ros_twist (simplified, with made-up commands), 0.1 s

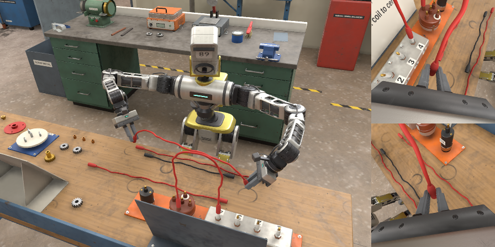R 423 -230 167, 32 50 -81, 84 -54 1, 17. L 546 327 165, 13 -58 -81, -97 -22 0, 17. Base. Camera 1431 411 1070, -76 -29 -58, -33 94 -3

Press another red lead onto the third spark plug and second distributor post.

right_twist: {linear: {x: 0.073, y: 0.127, z: 0.039}, angular: {x: 0.38, y: -0.26, z: -0.33}}
right_gripper: {position: 0.000}
left_twist: {linear: {x: 0.050, y: 0.000, z: 0.039}, angular: {x: -0.49, y: -0.16, z: 0.51}}
left_gripper: {position: 0.000}
cmd_vel: {linear: {x: 0.000, y: 0.000}, angular: {z: 0.00}}
